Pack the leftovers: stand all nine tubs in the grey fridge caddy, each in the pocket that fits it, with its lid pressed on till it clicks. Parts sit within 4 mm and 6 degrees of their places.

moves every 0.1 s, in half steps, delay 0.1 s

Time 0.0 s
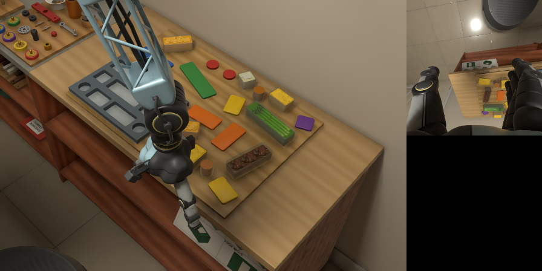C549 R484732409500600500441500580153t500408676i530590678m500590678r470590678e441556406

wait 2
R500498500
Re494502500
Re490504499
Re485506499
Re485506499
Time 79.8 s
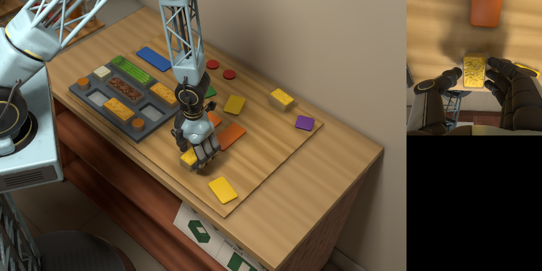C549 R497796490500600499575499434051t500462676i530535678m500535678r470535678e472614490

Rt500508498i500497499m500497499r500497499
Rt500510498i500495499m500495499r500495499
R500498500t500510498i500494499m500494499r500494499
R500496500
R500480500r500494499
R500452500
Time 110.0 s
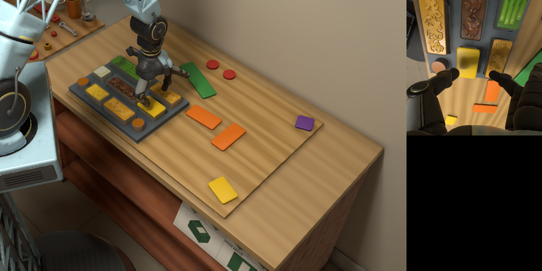C549 R469783545501600500556499583066t500455672i530624658m500544674r470625657e443606514

R603498581500432500500
R606500580502424501500
R606500580503422499500
R606500580503420499500e576558484
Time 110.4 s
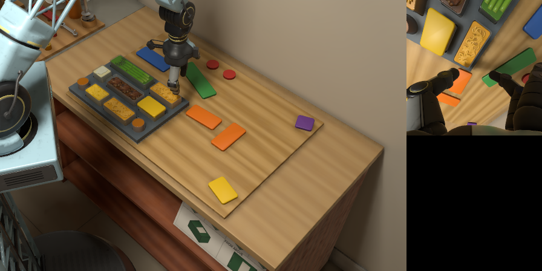C549 R489783561500600500510500600066t500455671i530624658m500544674r470625657e458616512

R605498582503420499500e575566486
R605500582504422501500e575576486
R604502579504428501500e569582490
R595504574502438501500e558584497
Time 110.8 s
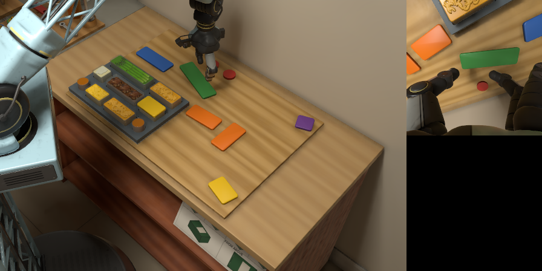C549 R508783576499600501462499592066t500455671i530624658m500544674r470625657e469626510

R583508565503450499500
R565524550503466499500
R548544538503476499500
R528560523
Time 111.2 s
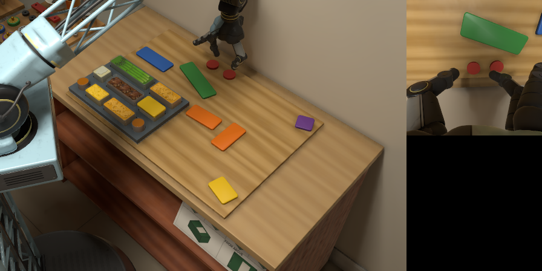C549 R527786590497600501430497571066t500455671i530624658m500544674r470625657e481648511

R513564511503496499500
R501542503
R500516500
hold
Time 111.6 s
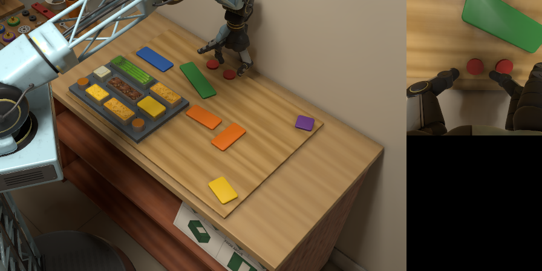C549 R529796592497600502427497568066t500455671i530624658m500544674r470625657e482656513

R498500499500500500500
hold
hold
hold
hold
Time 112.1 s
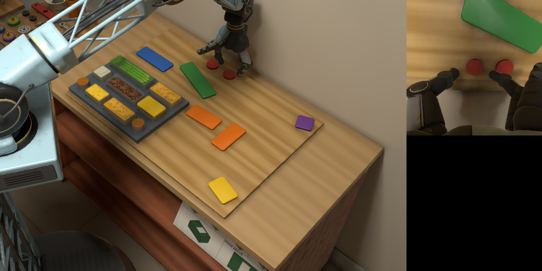C549 R529796592498600502427497568066t500455671i530624658m500544674r470625657e482656513

R497514501t500502497m500498497
R494528504t500505492m500495492
R494538504t500505499i500499500m500493499r500498502
R499534504t500500499i500501499m500500499r500499500
R501528498t500501498m500500499
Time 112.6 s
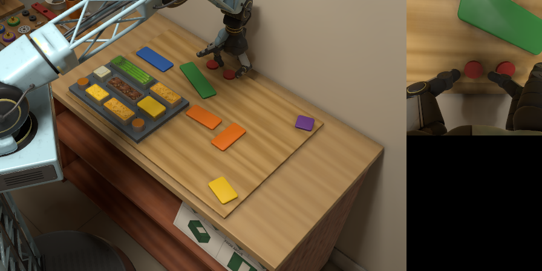C549 R529801593497600502427497568057t500459667i530623658m500539669r470625657e483659515

R501522498t500505500i500501499m500490496r500497502
Rt500498500i500503497m500501498r500502499
Rt500499500m500501500
Rt500504498i500501499m500495498r500497503
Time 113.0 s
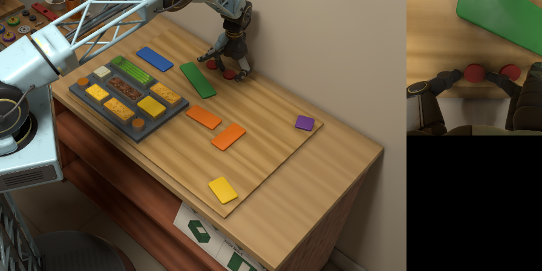C549 R529804593498600502427497568050t500461666i530621660m500534667r470623658e483662515

Rt500511497i500497503m500484495r500493506
Rt500499499i500505496m500503499r500500499
R500502500t500495500i500505496
Rt500493499m500512501r500505496
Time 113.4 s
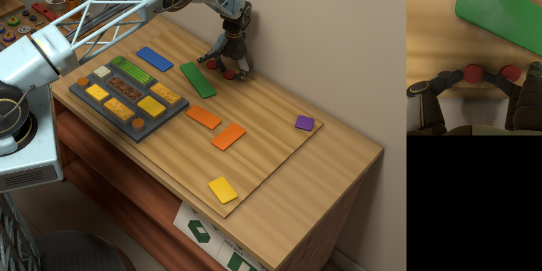C549 R529805593498600502427497568041t500465664i530620662m500529665r470620661e483662516

Rt500493500i500502498m500505500
Rt500496500m500501500
R500502500t500504495m500496495
R501508498t500509494m500492494
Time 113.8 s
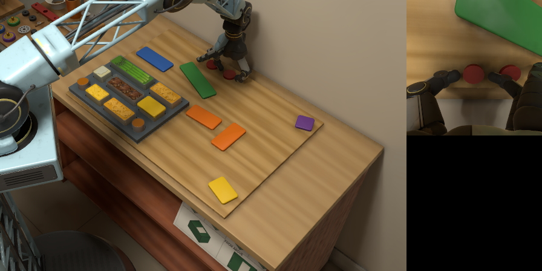C549 R529805593498600502427497568058t500458663i530623659m500539666r470625656e483663516

R501512498t500512495m500490495
R501512498t500510498m500489498
R500510500t500504501m500494500
Rt500495504i500501499m500496498r500499501
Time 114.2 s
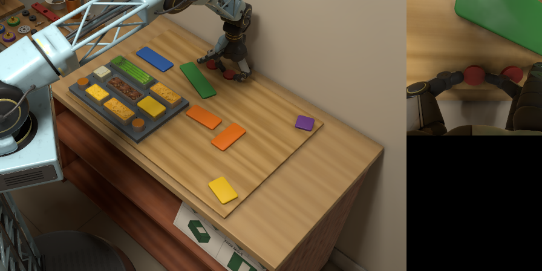C549 R529807593498600502427497568041t500467658i530622659m500531661r470625657e483664516

R500508500t500496504i500499501m500494497r500496503
Ri500497502m500495498r500494505
Rt500501501i500497503m500492499r500495504
Rt500503498i500497502r500493506
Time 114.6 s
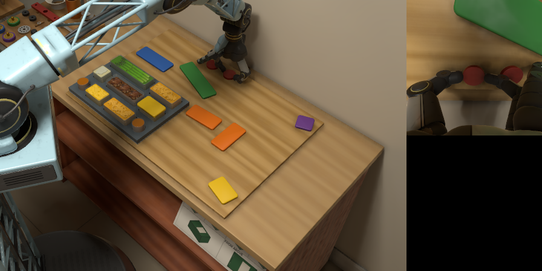C549 R529807593498600502427497568042t500465659i530620662m500530660r470620661e483664516

Ri500495504r500493505
Ri500504496r500504496
Rr500503497
Ri500506495r500506495
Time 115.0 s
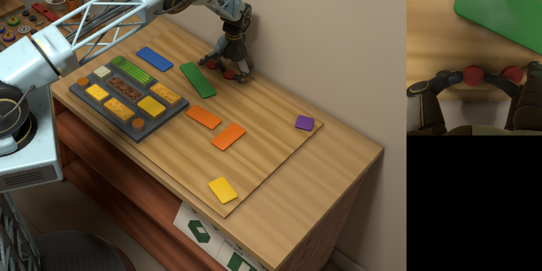C549 R529807593498600502427497568041t500465658i530617664m500529660r470615665e483664516

Ri500505496r500506495
Rt500502499r500505496
Ri500503497
Rr500503498
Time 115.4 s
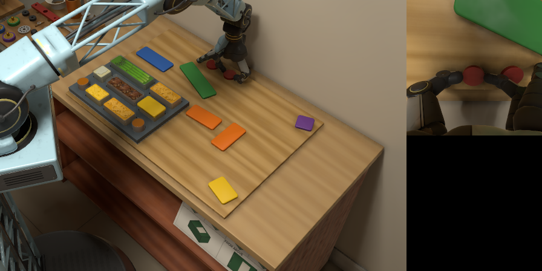C549 R529807593498600502427497568041t500465658i530625657m500529660r470624657e483664516

hold
hold
hold
R501498498
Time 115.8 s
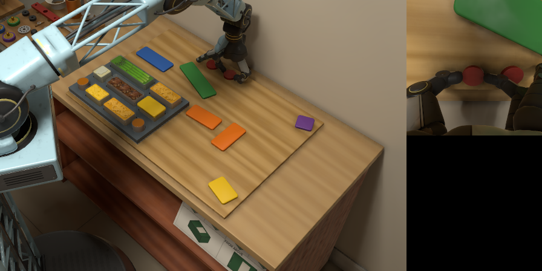C549 R529807593498600502427497568041t500464657i530626655m500529660r470625657e483664516

R501486498
R501460498
R499432497i500499501r500502498
R497406497502502501500
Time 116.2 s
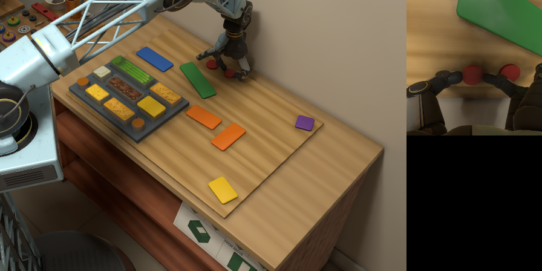C549 R529800593498600502427497568040t500464658i530626655m500527660r470624657e483659514

R492396493501504503500
R474412476501512503500
R451440457499522502500
R426472434499534502500
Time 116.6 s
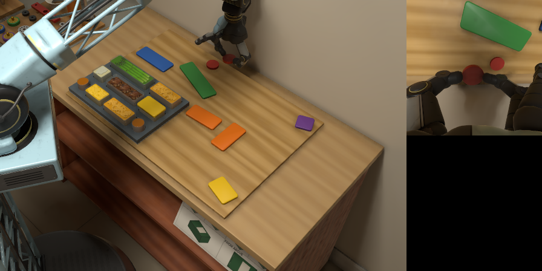C549 R524783588497600503433496574040t500464658i530625656m500527661r470624657e479641509

R409490421499544502500
R400500410499552502500
R398500409501558503500
R399500407501564503500
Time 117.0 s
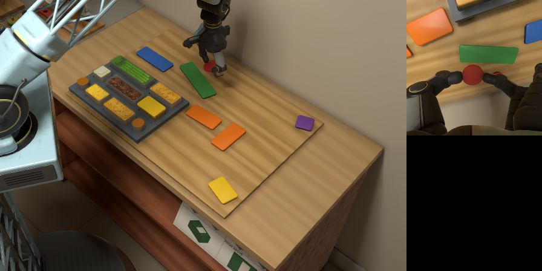C549 R505782571498600505462495593040t500464658i530625656m500527661r470624657e470622505

R398500409499566502500
R398500409499568502500
R396500410499568502500
R397500406500566500500
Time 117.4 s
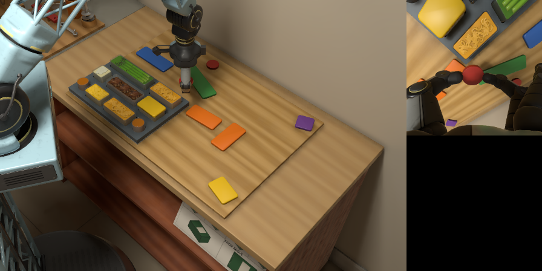C549 R484782553501600507510493599040t500464658i530625656m500527661r470624657e456609506

R398500409500564500500
R398500409499560502500
R400502410499556502500
R405508415499546502500
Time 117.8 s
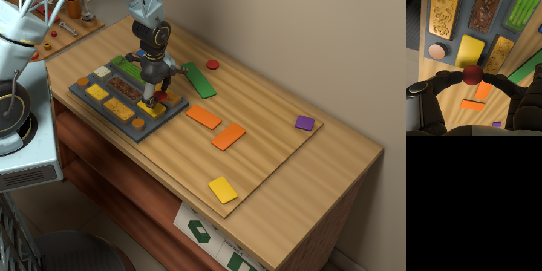C549 R464782534504600507551492586040t500464658i530625656m500527661r470624657e444601507

R416516426498538499500
R441534450498526499500
R468548472500516500500
R487538489499508502500
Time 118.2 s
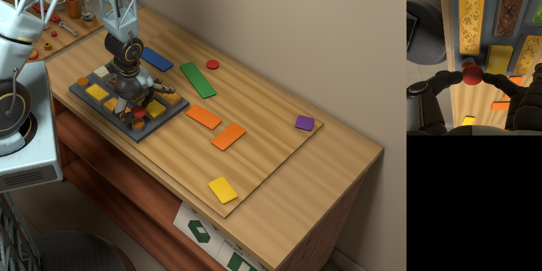C549 R452786523506600506567492574040t500464658i530625656m500527661r470624657e441601510

hold
hold
hold
hold
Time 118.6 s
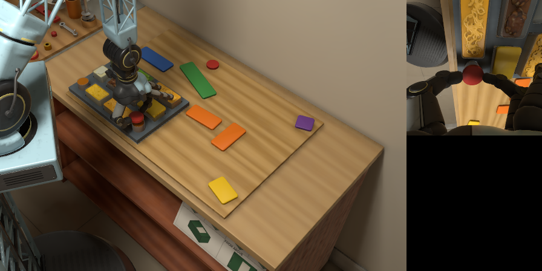C549 R451790523505600505568492573040t500464658i530625656m500527661r470624657e444605513

hold
hold
R507512498499500504500
R511522498495500509500
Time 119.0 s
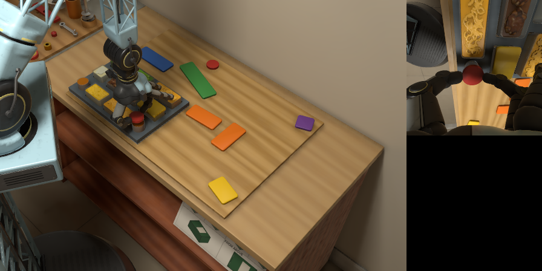C549 R451790523505600505568493573040t500464658i530625656m500527661r470624657e445606513

R511524498
R504516501
R497510497
R497504497
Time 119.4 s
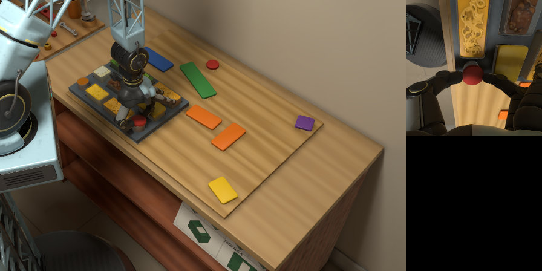C549 R452794522501600503568497573040t500464658i530625656m500527661r470624657e449610514

R498502495
R495500496503500499500
R495500496505500498500
R499502497506500496500
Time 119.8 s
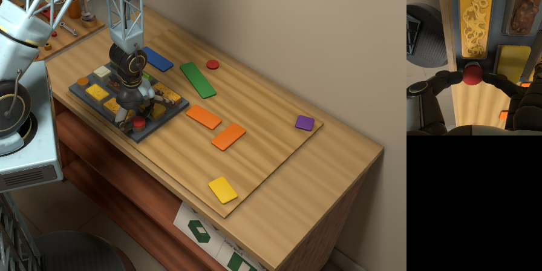C549 R452795522502600504568495573040t500464658i530625656m500527661r470624657e450610513

R500502500504500495500
R500502500504500495500
hold
hold
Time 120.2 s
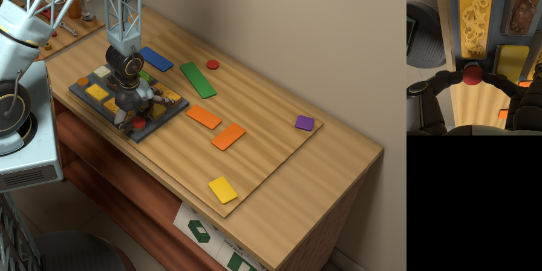C549 R452795521505600507568491573040t500465658i530625656m500527661r470624657e450610513

hold
hold
hold
R500500500m500496499
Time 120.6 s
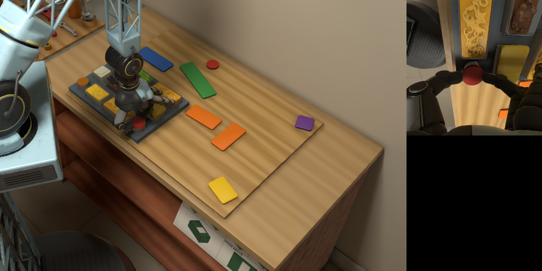C549 R452795521505600507568491573040t500465658i530625656m500527661r470624657e450610513

R500498500t500501500m500499500r500501499
R500496500t500500501m500501500r500501500
R500494500t500499502
R500490500t500499502m500501500
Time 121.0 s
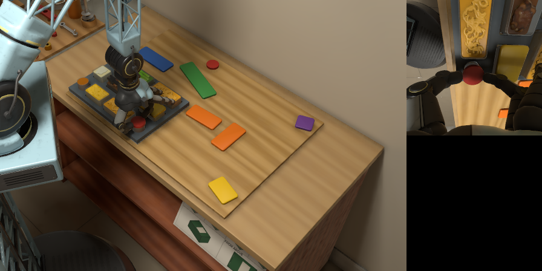C549 R452794522505600507568491573041t500464659i530625656m500528661r470624658e450610513

R500484500t500498503m500501500r500499501
R500478500t500497506m500504500r500498503
R503472499t500493510m500511506r500500501
R523460502500504500500t500490514m500513511r500501499
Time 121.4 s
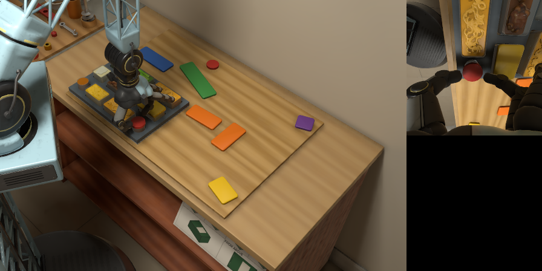C549 R452790521505600507568491573049t500460665i530625656m500532662r470623658e447606510

R549450505500508500500t500491511m500511511
R587460507499516502500t500495506
R616480507497522501500t500499501
R637496508497528501500t500502498i500500501
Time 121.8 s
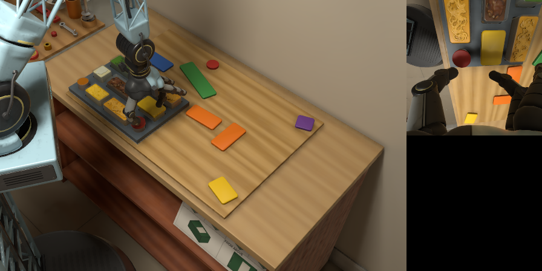C549 R467783523505600506575492566070t500451676i530625656m500544673r470624657e448600502

R638500511500530500500t500502496
R639498509500534500500t500504495
R637500508500536500500t500502497
R636500510500538500500e529536514
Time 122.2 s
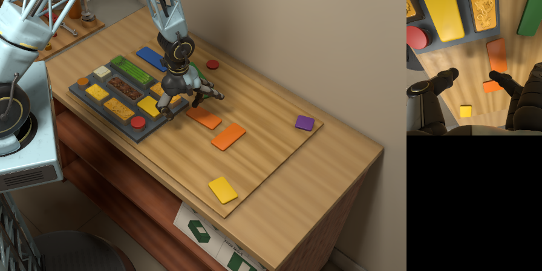C549 R495783525505600504588493547066t500454672i530624658m500543673r470625657e457605500

R636500510498538499500e527542520
R638498513498538499500e528544523
R638500511500540500500e533550520
R636500510501540498500e534554523
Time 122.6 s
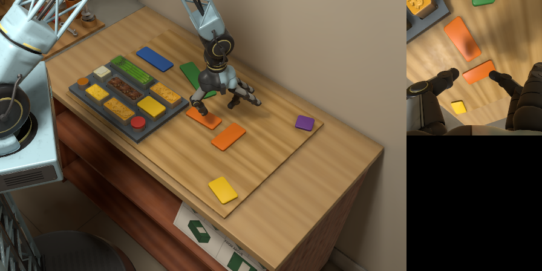C549 R523783527505600502598495521066t500454671i530623658m500543673r470625657e463615504

R636500510501540498500i500502498
R636498510501538498500
R637500508500538500500
R637500508500534500500
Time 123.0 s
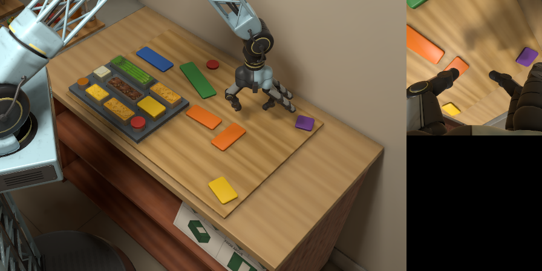C549 R547783529505600500600495497066t500454671i530623659m500543673r470625657e469624507

R636500510500532500500
R632500511501528498500
R624502508501526498500
R607518508501520498500
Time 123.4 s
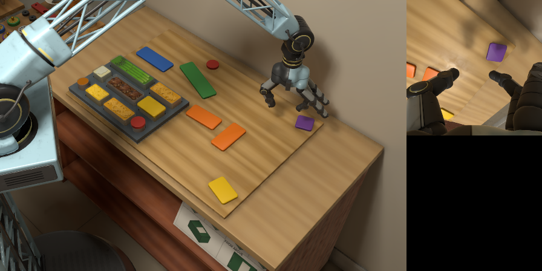C549 R574783531503600499597496475066t500454671i530623659m500543673r470625657e480642508

R592536505501516498500
R560560504
R532570501501504498500
R510554501
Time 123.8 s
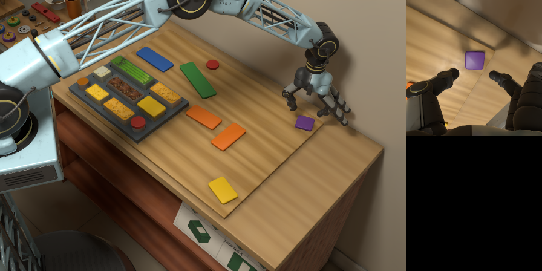C549 R590793531503600498594497465066t500454671i530623659m500543673r470625657e491668505

hold
R502502501503498499500
R498498499
hold
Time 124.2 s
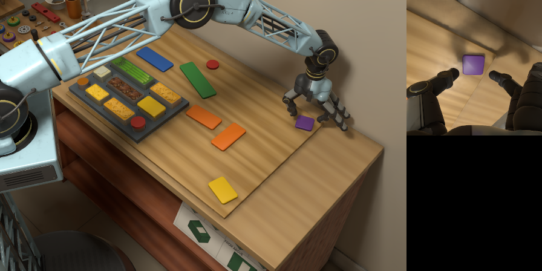C549 R591796532503600498594497466066t500454671i530623659m500543673r470625657e492670505

hold
hold
hold
R501514504
R499528508
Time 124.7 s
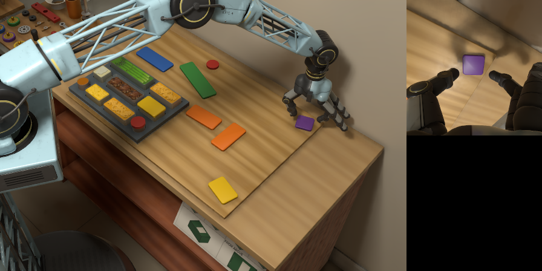C549 R591796532503600499594497466066t500454671i530623659m500543673r470625657e492670505

R500534506
R499526502500502500500
R501516498
R500514500
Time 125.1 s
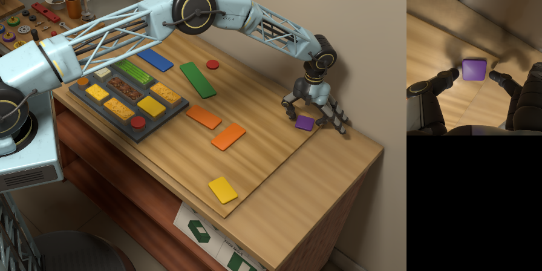C549 R591802533503600498594497465066t500454671i530623659m500543673r470625657e493675505

R500510500
hold
hold
hold
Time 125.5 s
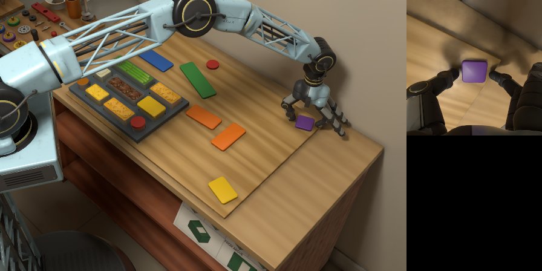C549 R591803533503600499594497465066t500455671i530623659m500543673r470625657e493676505

hold
R500508500t500504495i500502498m500496495
R501516498t500507489m500493489
R501522498t500510487m500491488
R501522498t500510491m500490492
Rt500507497m500501500
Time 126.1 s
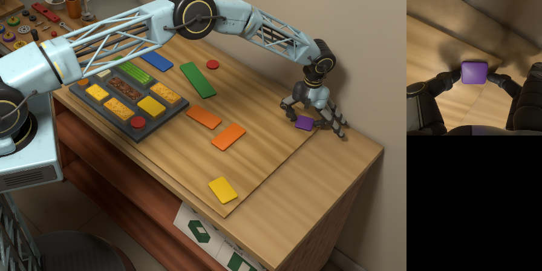C549 R591805533503600499594497465052t500461663i530622659m500536664r470625657e493678505

Rt500502506i500502498m500497501r500498502
Rt500497509i500499501m500495501r500494505
Ri500497502m500493500r500493506
Rt500499504i500497502m500491495r500493506
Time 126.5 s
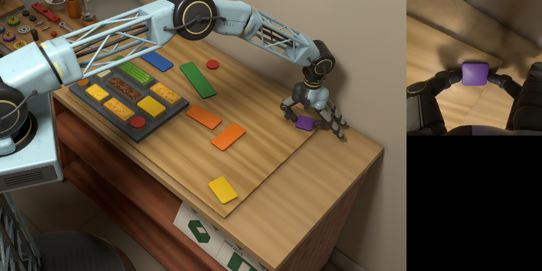C549 R591805533503600499594497465051t500462664i530621661m500536663r470621660e493678505

Rt500502499i500497502r500493505
Rt500503498i500494505
Rt500502499i500506495m500494497r500505496
Ri500506495r500506495
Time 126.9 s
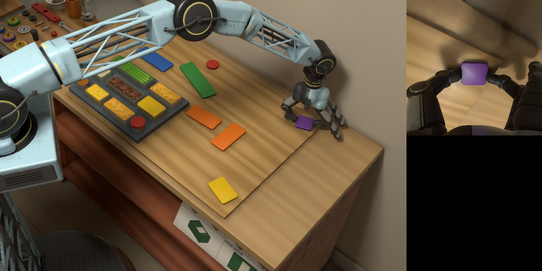C549 R591805533502600499594498465050t500462663i530617663m500535661r470614666e494679504

Rt500501501i500503497r500506495
Ri500504497m500494498r500505495
Ri500505496r500505496
Rt500501501
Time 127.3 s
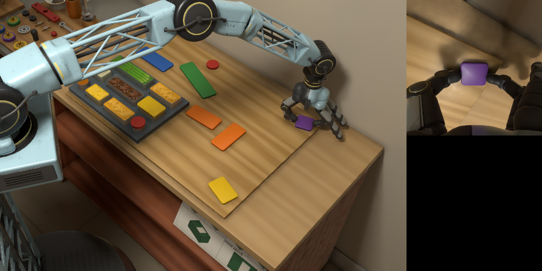C549 R591806533502600499594497465051t500461662i530622659m500534660r470622659e493679504

hold
Ri500502498r500502498
Ri500502498
Rm500495499
Rt500500501i500502498
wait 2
R500502500
R500490500i500502498
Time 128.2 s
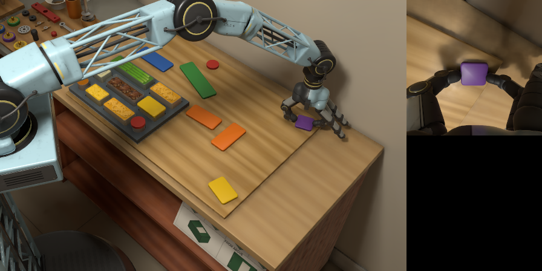C549 R591806533503600499594497465051t500461662i530626656m500534661r470626655e493678505

R500464500
R498436499e486448510
R496406501500498500500
R485398505t500501500i500502498
